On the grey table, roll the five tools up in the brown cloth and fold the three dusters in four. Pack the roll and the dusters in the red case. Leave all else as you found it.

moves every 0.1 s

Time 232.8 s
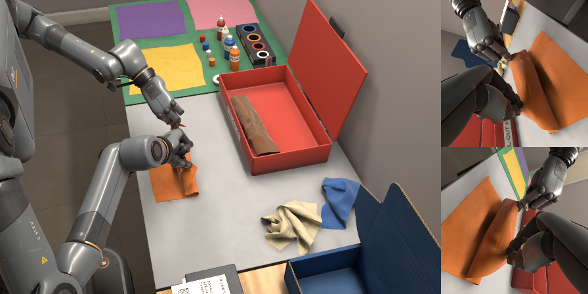C545 R483719457552585512490492599000t514538624i524550625m506545563r486543556e433682344 L474719494551585514461508592000t513459623i524452624m506455563r486457556e363676552

R519495505 L519496504499500501500
R520496505500500501500 L519496505500500502500
R520497504500500502500 L519497505500500502500
R519498504500500502500 L519499505
R519500504 L518501505500500501500
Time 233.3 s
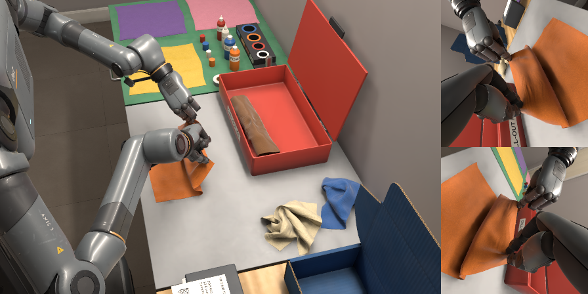C545 R494718460549586512490492599000t514538624i524550625m506545563r486543556e442679347 L485718497548587513460508591000t513459623i524452624m506455563r486457556e374675553

R516504504 L515504504
R512507503 L512506503
R508506502 L508506502
R505503501 L504504501
R502502500
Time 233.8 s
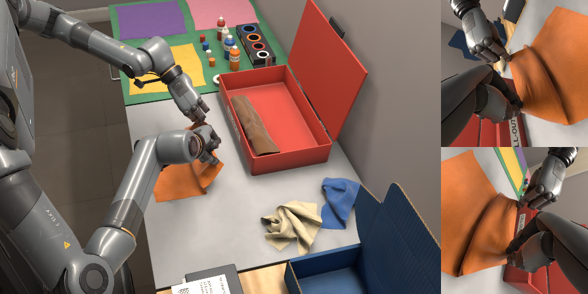C545 R499720462549586512490492599000t514538624i524550625m506545563r486543556e446679350 L490721498548587513460508591000t513459623i524452624m506455563r486457556e379676552

L500500501
hold
hold
hold
R498500499 L498500500e497503498
R495500499 L495500499500500499500
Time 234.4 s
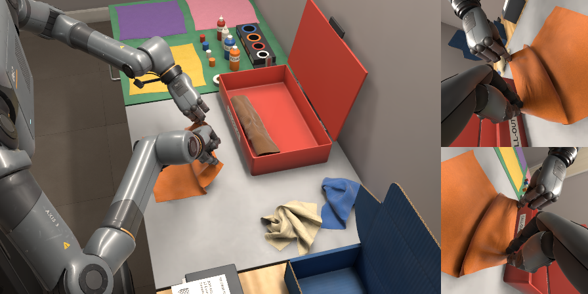C545 R498720461549586512490492599000t514538624i524550625m506545563r486543556e445679350 L489721498548587513460508591000t513459623i524452624m506455563r486457556e379676552

R491500497500500499500 L491501497
R487501496500500498500 L487501497501500498500
R484502496500500497500 L484501496501500497500
R483502496501500497500 L482502496501500497500
R482503496501500497500 L482503496501500497500
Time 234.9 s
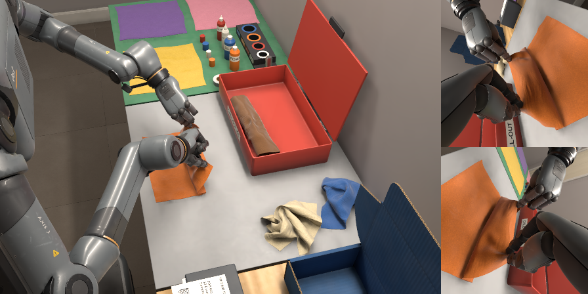C545 R490721459553584513490491599000t514538624i524550625m506545563r486543556e439681347 L481721496552584514461508592000t513459623i524452624m506455563r486457556e371678551

R482504495500500497500 L482503496501500497500
R482505495500500497500 L482505496501500497500
R483506495501500497500 L483506496500500497500
R483507496501500497500 L483507496500500497500
R483508496500500497500 L483507496501500497500
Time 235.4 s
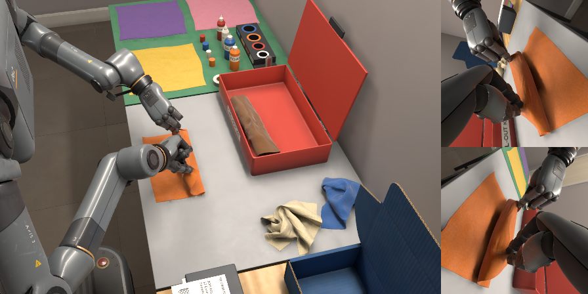C545 R481724457557581514489490599000t514538624i524550625m506545563r486543556e428685344 L472724494557581515461510592000t513459623i524452624m506455563r486457556e359679548

R485508496500500497500 L485507496501500498500
R488507497 L488506497501500498500
R492505498500500499500 L492505498
R496503498500500499500 L495504499500500499500
R498502499
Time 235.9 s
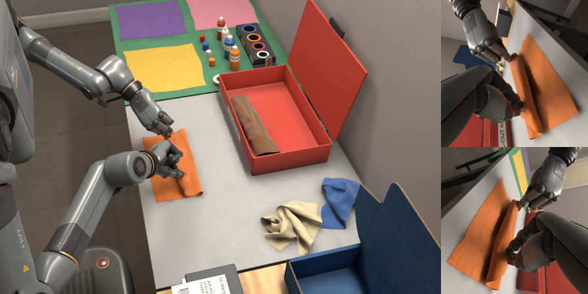C545 R476727456560579514489490599000t514538624i524550625m506545563r486543556e421686343 L467727492559579516462510592000t513459623i524452624m506455563r486457556e352680545

hold
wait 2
R500500499 L499501500
R498501499500500499500 L498502500501500499500
R496503499501500497500 L496503499501500498500
R494505498501500497500 L494504499501500497500
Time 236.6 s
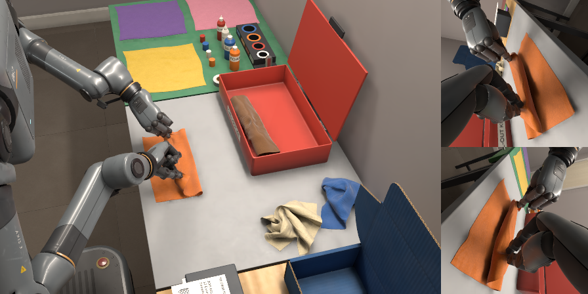C545 R475728456561578515489490599000t514538624i524550625m506545563r486543556e418687343 L466728492560578517462510592000t513459623i524452624m506455563r486457556e350680544

R493507498501500496500 L492506498501500496500
R492507498501500496500 L491507498501500496500
R491506497501500496500 L491507498501500496500
R491506497501500496500 L491506498501500496500
R492506498500500497500 L491505498501500497500
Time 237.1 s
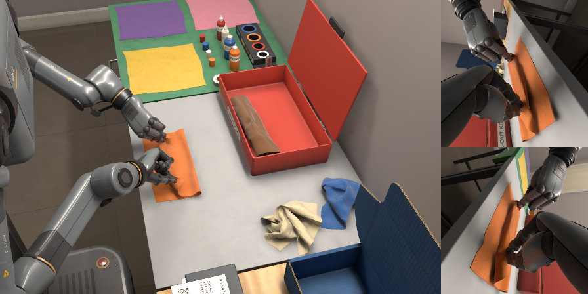C545 R471731454567573516488489599000t514538624i524550625m506545563r486543556e408688343 L461731491566573518463511592000t513459623i524451624m506455563r486457556e343681539

R493505498500500498500 L493504499501500498500
R495504498500500498500 L496503500500500498500
R497502499 L497503500
hold
hold
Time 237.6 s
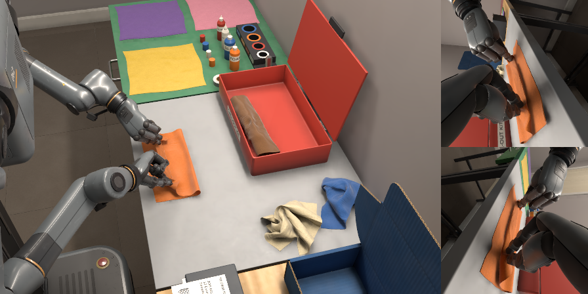C545 R468732454569571517488489599000t514538624i524550625m506545563r486543556e403689343 L459733490568571518463512592000t513459623i524451624m506455563r486457556e340681537

hold
R500500498501500500500t503509497i499490496m500500501r500500501 L499499502t505491498i500508497m500500501r500500501
R500499497t503499499i500502500m500499505r500498504 L499499503t504503500i500496500m500501505r500502504
R501499496t503488500i502518502m500499510r500498508 L498499503t504516500i502483501m500501507r500500506
R501499496t502484500i502521500m500500508r500500507 L498500504t504520500i502479501m500502509r500502508
R501499496t501486500m500500506r500500506 L499500503t502516500i502479500m500500507r500501507
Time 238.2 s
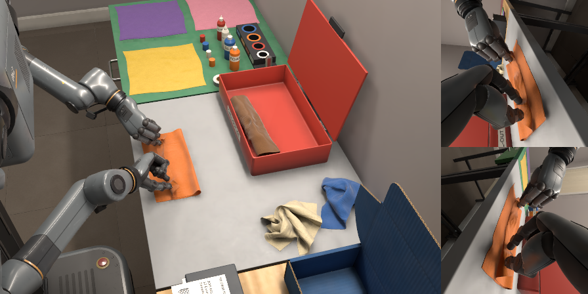C545 R468732452569571517488488599009t517528624i525564626m506544572r487541563e403688342 L458732492568571518463512592007t516471624i525438626m506456570r487458563e339680538

R501499496t500493500i501507499m500500503r500499503 L499499503i501490499
R500499497r500499502 L499499503t500502500
R500499497 L499499503m500500501
R500500497 L499499504i500501500
R500500497 L499499503
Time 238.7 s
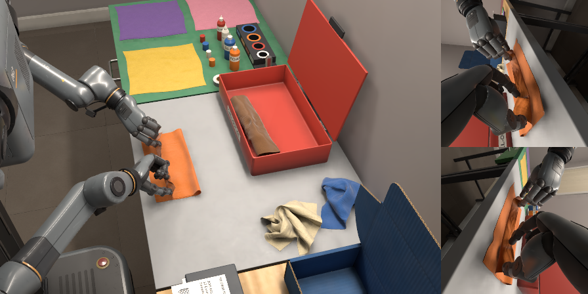C545 R469732450569571517488488599020t517521623i526572625m506544575r487540567e403687340 L458732494568571518463512592020t517478624i526428625m506456575r487459567e339678540

L499500502
R500499499
hold
hold
R498499499 L498498500
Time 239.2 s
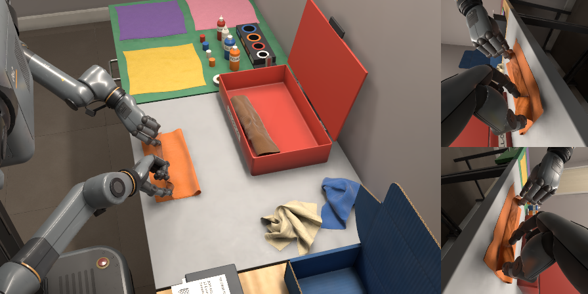C545 R469732450569571517488488599020t517521623i526572625m506544575r487540567e402686340 L458732494568571518463512592019t517478624i526429625m506456575r487459567e338677540

R496497498 L496496500
R494493495 L492493501
R492490493500500501500 L489490502
R493486491499501505500 L490486505499500505500
R496483489498501510500 L492483507497499510500
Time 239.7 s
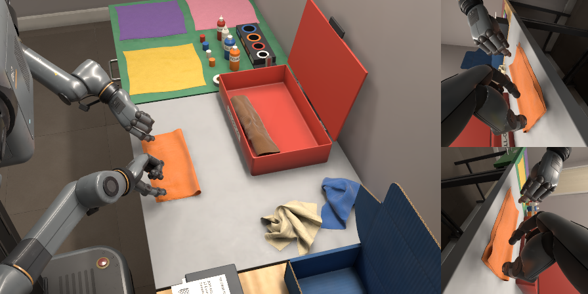C545 R465727446566573516489488599020t517521623i526572625m506544575r487540567e402682336 L453727495566573518463511592019t517478624i526429625m506456575r487459567e336672543

R499482489498501512500 L494483509496499512500
R500484489498501513500 L494484509496499512500
R500486490498501511500 L495486508496499510500e519464528
R499488493499500509500e545462484 L497489506497499509500e530452533
R500492495499500507500e560446485 L498492506497500507500e531453528
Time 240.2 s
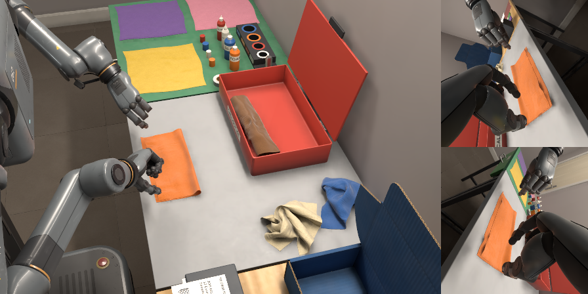C545 R464719441550586513492490599020t517521624i526572625m506544575r487540567e420668327 L449719499549586513459510590019t517478624i526429625m506456575r487459567e346652559

R504496494499501505500e550450493 L500496506498500505500e521466516
R503498495e528467497 L500498504e511482507
R500499497500500501500 Le503492503
hold
hold
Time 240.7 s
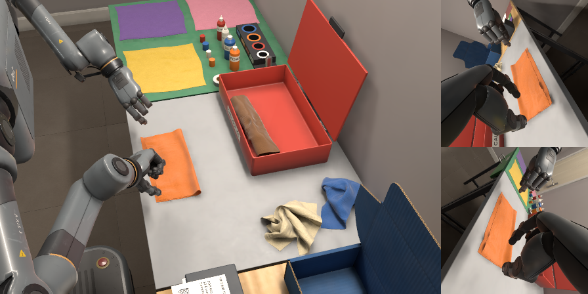C545 R465718439546588512494490599020t517521624i526572625m506544575r487540567e434653325 L449718501546588512458510590019t517478624i526429625m506456575r487459567e351643563

hold
hold
Li500499500
Lt500505501i501494501m500500505
Lt500515502i502483502m500495523
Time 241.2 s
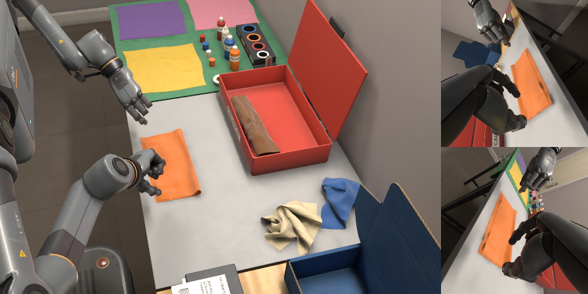C545 R465718439546588512493490599020t517521624i526572625m506544575r487540567e434653325 L449718501546588512458510590021t517479624i526427625m506456576r487459567e351643563

Lt500525500i503472500m500472542
Lt500526498i503473497m500448542
Lt500520496m500444523
Lt500511497i501493498m500468505
Lm500484499
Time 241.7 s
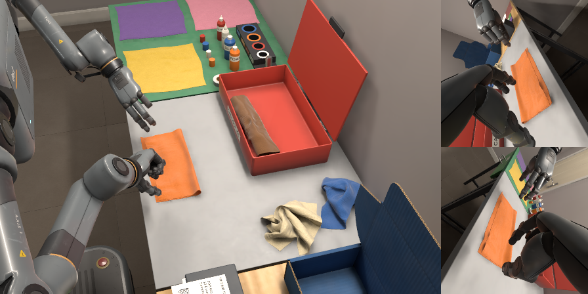C545 R465718439546588512493490599020t517521624i526572625m506544575r487540567e434653325 L449718501546588512458510590096t517511622i529394624m506399625r487459567e351643563

hold
hold
hold
R502499499500501501500 L502500499500500501500t500493502i500501501m500502500
R506498499500502503500 L504500499500501503500t500486502i499507501m500508500
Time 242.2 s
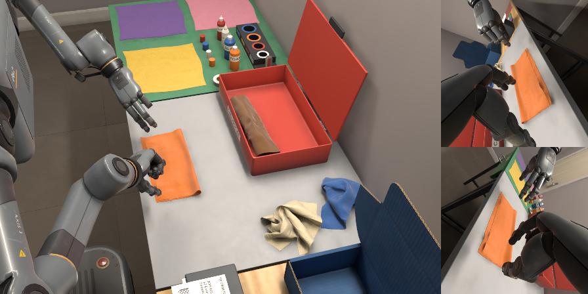C545 R465718439545588511494490599020t517521624i526572625m506544575r487540567e434653325 L449718501545589512458510590096t517511622i529395624m506393624r487459567e352643563

R511497498500504506500 L507500498499502504500t500482502i499511501m500512500
R516496496500506508500 L510500497499502506500t500487500i499514500m500512500
R521495495501507510500 L513500495499503508500t500489500i499512500m500512500
R524494494501508511500 L514499494499503508500t500488500i499512500m500512500
R525494493500508511500 L514499492500504509500i499512500m500512500
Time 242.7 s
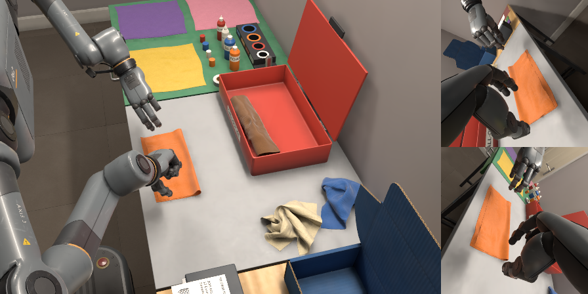C545 R474716436531595508507490599020t517521624i526572625m506544575r487540567e440646326 L455718499535593508461506592059t517489624i527414625m506412625r487459567e364641566

R525494493500509511500 L512499491500504509500t500497500i500501500m500501500
R526495493501510509500 L512499490499504509500t500494499i500501500m500500499r500500499
R527495492502512507500 L511499489499503509500t500501500i500503500m500503500
R528495491502513505500 L510499487499503508500t500499500
R528496490502513504500 L509501486499503507500t500501500i500504500m500505500r500501500
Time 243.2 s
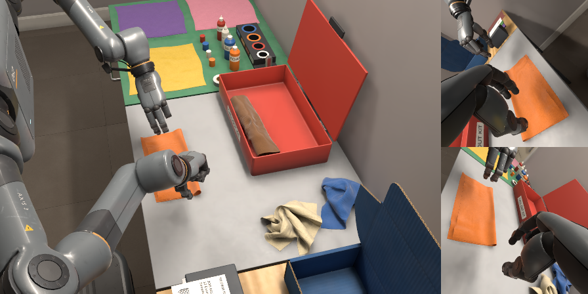C545 R489713432517598505529490595020t517521624i526572625m506544575r487540567e444640327 L461718493519598505467501594047t517484624i526421625m506419624r487459566e379645566

R529496490502513503500 L509503485499502506500t500499500i500501500m500501500
R530496490502514503500 L509505484499502505500t500495500i500502500m500501500r500500499
R530497490502514504500 L509506483499502505500t501500500i500501500r500500501
R532497490502513503500 L508508482499502505500t500501500m500502500r500500501
R532497489502513503500e507498504 L508509481499502505500
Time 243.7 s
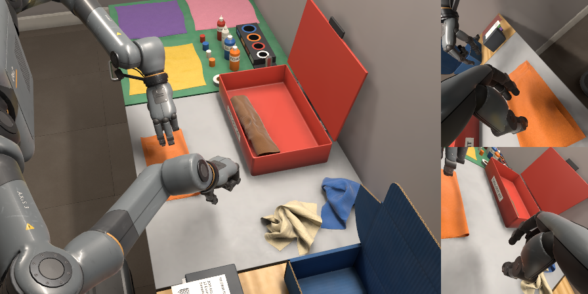C545 R505712427511599505553490584020t517521624i526572625m506544575r487540567e446640328 L465722484509600503471500596043t517482624i526423625m506422624r487460567e391653563

R532497488502513504500e507498504 L508510481499503505500
R530498489502512503500 L507510482499502505500
R526498491501511502500 L506509483500501504500
R518498493501508502500 L504506488500501503500
R511499496501504501500 L502503493
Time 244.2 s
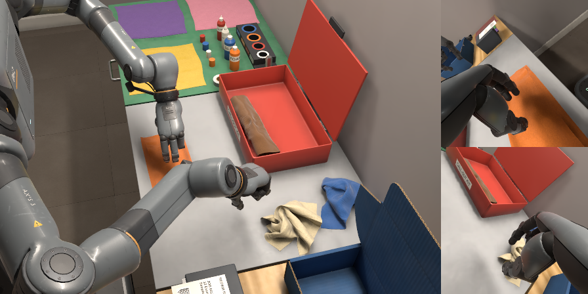C545 R520711421506600506570491571020t517521624i526572625m506544575r487540567e449641331 L469726474500600501475499597043t517483624i526423625m506423624r487460567e401660557

R505500499500502500500 L500501497
L500500499500500500500
L500500500
hold
hold
L500502500
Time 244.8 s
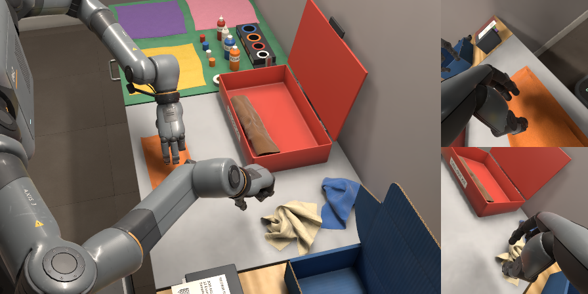C545 R522711421506600506571491570020t517521624i526572625m506544575r487540567e450641331 L469727473500600501475499597043t517483624i526423625m506423624r487460567e402660556

L500504501
L500508501500499500500
L500512500
L500513500500498500500
L500512501
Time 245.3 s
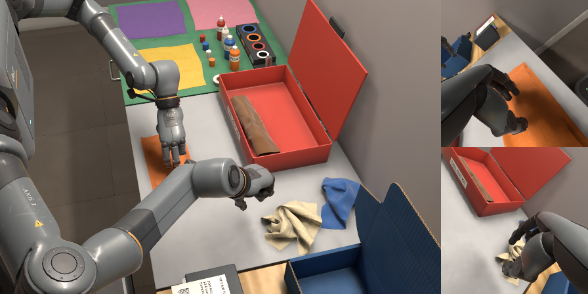C545 R521711421506600506571491570020t517521624i526572625m506544575r487540567e450641331 L469732474499600501473499596043t517483624i526423625m506423624r487460567e402663555

L500510501500499500500
L500506500
hold
hold
L500500500
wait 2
L500501500
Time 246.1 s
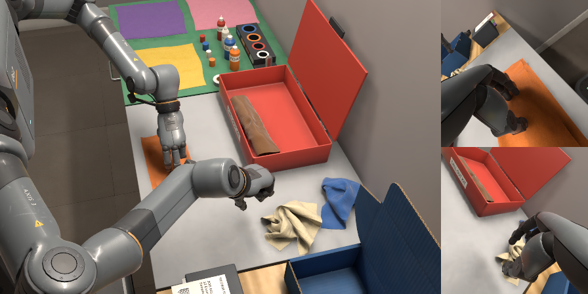C545 R521711421506600506571491570020t517521624i526572625m506544575r487540567e450641331 L469735474499600501472499596043t517483624i526423625m506423624r487460567e401664555

L500503500
L500504500
L500503500
L499503501i500499500
L500504501
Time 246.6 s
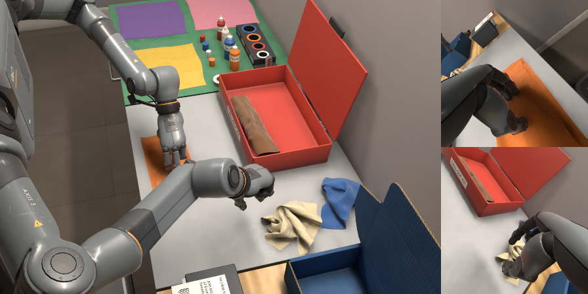C545 R521711421506600506571491570020t517521624i526572625m506544575r487540567e450641331 L469736474500600501472499596043t517483624i526424624m506423624r487460567e401665554

R500500500
L500503501m500500501
Lt500501500
hold
Li500498501
Lm500499501
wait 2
Lm500498500
hold
Li500497500
hold
Lt500497500i500503500m500502500
Lt500495500i500505500m500505500
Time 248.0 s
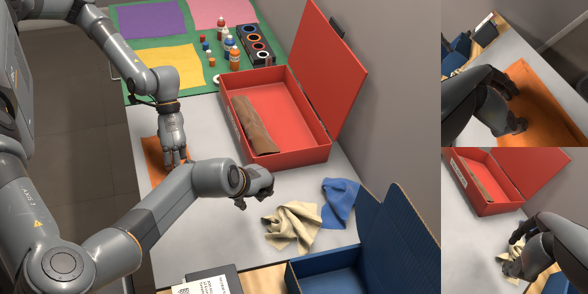C545 R521710421506600506571491570020t517521624i526572625m506544575r487540567e450641331 L469736474500600500472499596044t517483624i526424625m506423624r487460567e401665554

hold
Lt500496500i499506500m500505500
Lt500496500i499505500m500505500
Lt500496500i499506500m500505500
Lt500496500i499506500m500505500
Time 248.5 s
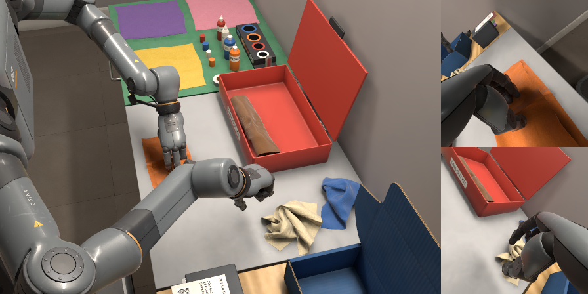C545 R521710421506600506571491570020t517521624i526572625m506544575r487540567e450641331 L469736474500600500472499596030t517477624i526430625m506431624r487460567e401665554

L499504501t500496500i499506500m500505500
Lt500495500i499506500m500505500
Lt500495500i499506500m500505500
Lt500495500i499506500m500505500
Lt500495500i499506500m500505500
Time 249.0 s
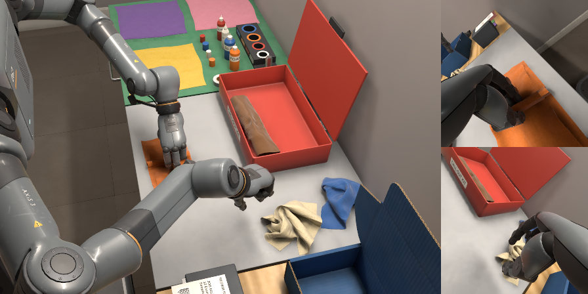C545 R521710421506600506571491570020t517521624i526572625m506544575r487540567e450641331 L469736473500600501472499596016t517471624i525439625m506439625r487460567e401665554

L499503502t500495500i499506500m500505500
Lt500494500i499506500m500505500
L499504502t500494500i499507500m500505500
Lt500494500i499507499m500505500
Lt500493499i499507498m500506499
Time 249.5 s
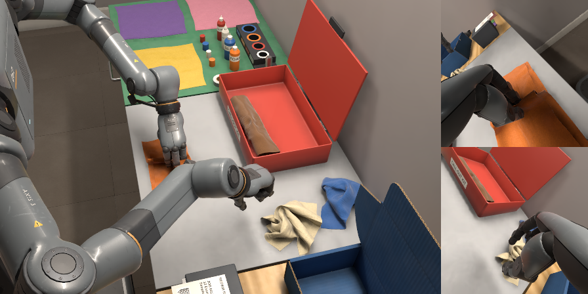C545 R521710421506600506571491570020t517521624i526572625m506544575r487540567e450641331 L469736474500600501472499596003t517465625i524447626m506446625r487460567e401665554

Lt500492499i500503499m500506500
Lt500496499m500506499
L499503501t501491497i500505498m500503498r500500499
Lt501486496i499508497m500505497r500500497
Lt501484495i499509497m500505497
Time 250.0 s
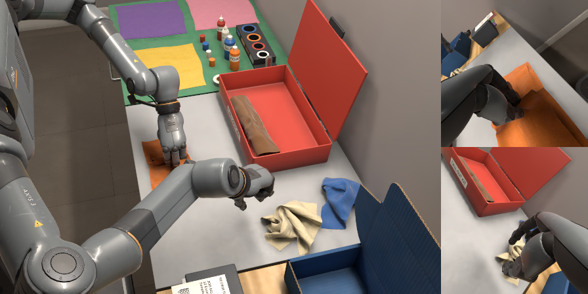C545 R521711421506600506571491570020t517521624i526572625m506544575r487540567e450641331 L469736474500600501472499596000t517465625i524448625m506448625r487460565e401665554

L499504501m500506497r500500497
Lr500500497
L499503501r500500497
Lr500500497
Lr500500497
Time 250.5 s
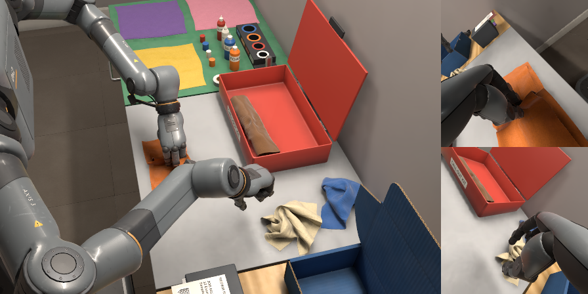C545 R521711421506600506571491570020t517521624i526572625m506544575r487540567e450641331 L469736474500600501472499596000t517464625i524449625m506448625r487460560e401665554

hold
L499504501r500499498
Lr500499498
hold
Lr500499499
L499503501
Lr500499499
Lr500499499
hold
L499504501
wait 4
L499503501
hold
hold
L499504501
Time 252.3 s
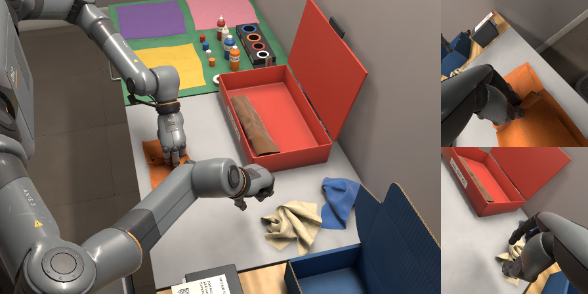C545 R521710421506600506571491570020t517521624i526572625m506544575r487540567e450641331 L469736474500600501472499596000t517464625i524449625m506448625r486457556e401665554

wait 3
L499502501
L499500501
L500496501
L500491500
L500487500
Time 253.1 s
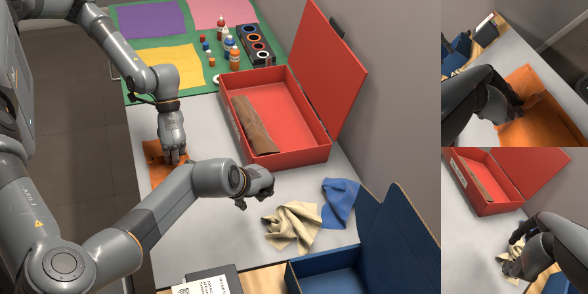C545 R521711421506600506571491570020t517521624i526572625m506544575r487540567e450641331 L469734474499600501472499596000t516464625i524449625m506449625r486457556e401664555

L500484500
L500484500
L500485500
L500485500
L500485500
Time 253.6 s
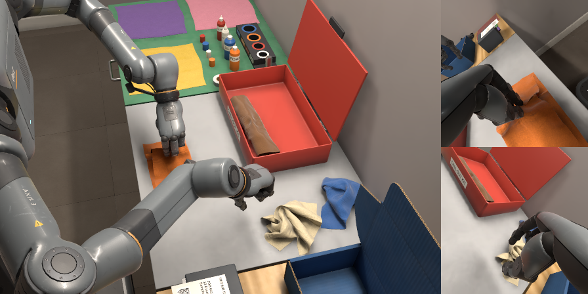C545 R521711421506600506571491570020t517521624i526572625m506544575r487540567e450641331 L469725474500600501472499596000t516464624i524449625m506450624r486457556e401660557

L500486500
L500488500
L499492500
L500495500
L500497500
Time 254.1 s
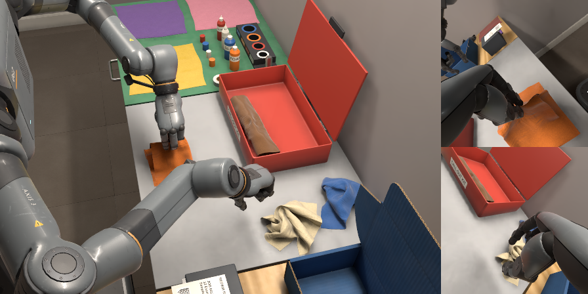C545 R521711421506600506571491570020t517521624i526572625m506544575r487540567e450641331 L469720474499600501472499596000t516464624i524449625m506450624r486457556e402658558

L500499500
hold
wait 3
L500498500
L500494500500499500500
L500488500
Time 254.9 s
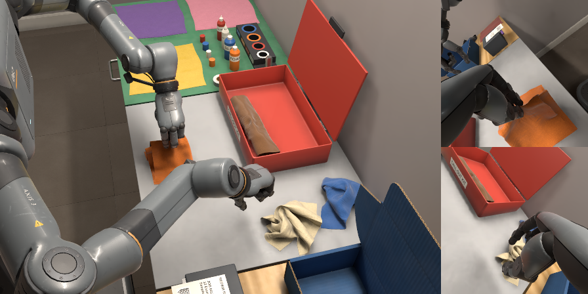C545 R521711421506600506571491570020t517521624i526572625m506544575r487540567e450641331 L469718474499600501471499596000t516464624i524449625m506450624r486457556e401657558

L500484501500499500500
L501480501500499500500
L502478502500498500500
L502479502500496500500
L503481503500494500500
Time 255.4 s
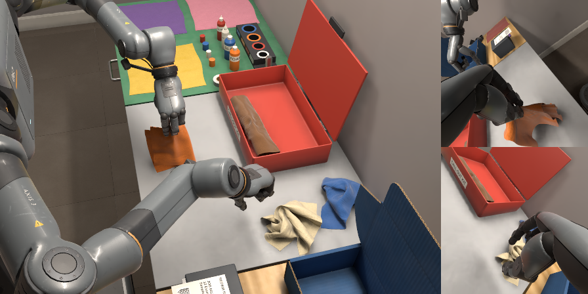C545 R521711421506600506571491570020t517521624i526572625m506544575r487540567e450641331 L470707475500600501467499594000t516464624i524449625m506450624r486457556e401653560

L503486503499491501500
L504490504499489500500
L505493505500488500500
L505494506500488500500
L506494506500487500500
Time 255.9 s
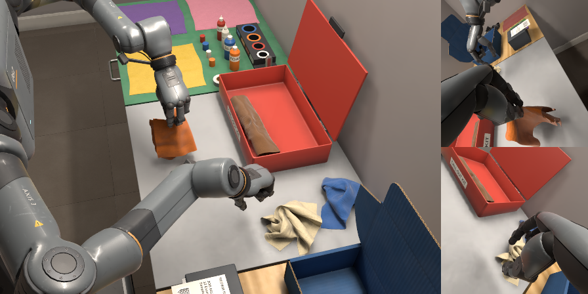C545 R521711421506600506571491570020t517521624i526572625m506544575r487540567e450641331 L473702478499600501447499585000t516464624i524449625m506450624r486457556e399651561

L507494507500487500500
L508495508500488499500
L508496509500488499500
L508496510500488500500
L509497510500488500500
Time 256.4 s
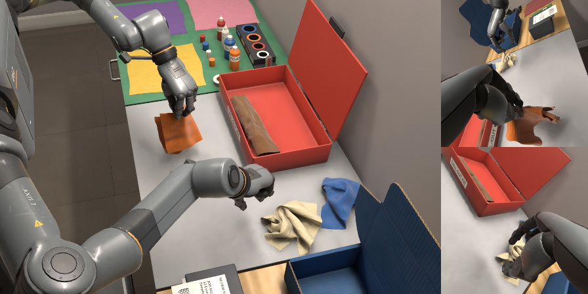C545 R521711421506600506571491570020t517521624i526572625m506544575r487540567e450641331 L477699483499600500428499570000t516464624i524449625m506449624r486457556e396651562

L511498511500487500500
L511498511500487500500
L510498511500489500500
L509499510500491500500e499499501
L506500507500494499500e499498501
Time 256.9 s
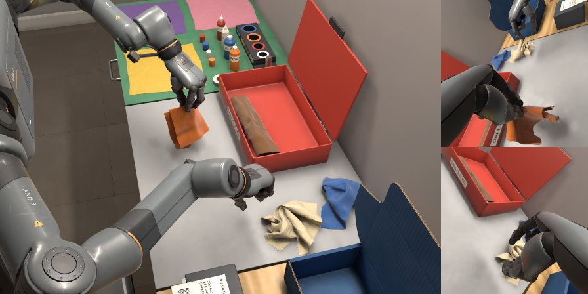C545 R521711421506600506571491570020t517521624i526572625m506544575r487540567e450641331 L483698488499600500415500553000t516464624i524449625m506449624r486457556e396652562

L503500504500496499500
L501500502
hold
hold
hold
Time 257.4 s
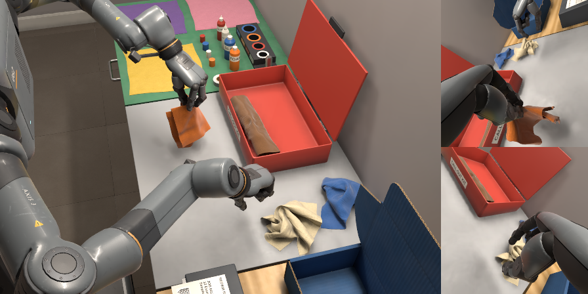C545 R521711421506600506571491570020t517521624i526572625m506544575r487540567e450641331 L483698489500600500414500551000t516464624i524449625m506449624r486457556e395652562

hold
hold
hold
hold
hold
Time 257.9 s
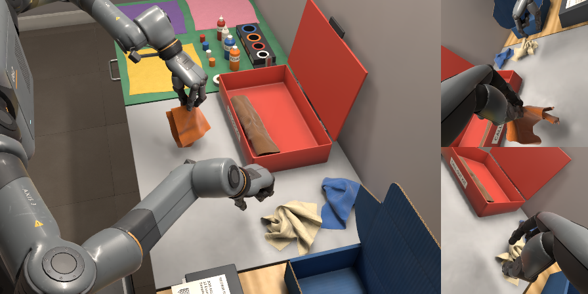C545 R521711421506600506571491570020t517521624i526572625m506544575r487540567e450641331 L483698489500600500414500551000t516464624i524449625m506449624r486457556e395652562

hold
hold
L501500498500501500500
L501500496500503500500
L502500492499506500500
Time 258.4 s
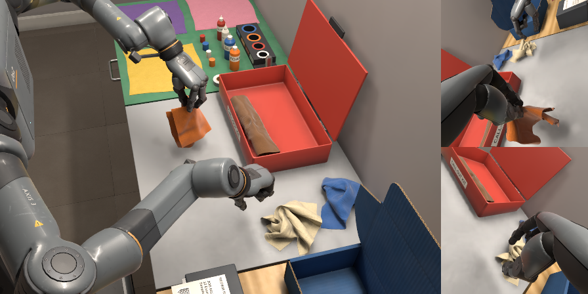C545 R521711421506600506571491570020t517521624i526572625m506544575r487540567e450641331 L484698488500600500416500554000t516464624i524449625m506449624r486457556e396652562

L503500489499509499500
L503501487499512499500
L502502486498514499500
L502502486498514498500
L502503487499513498500
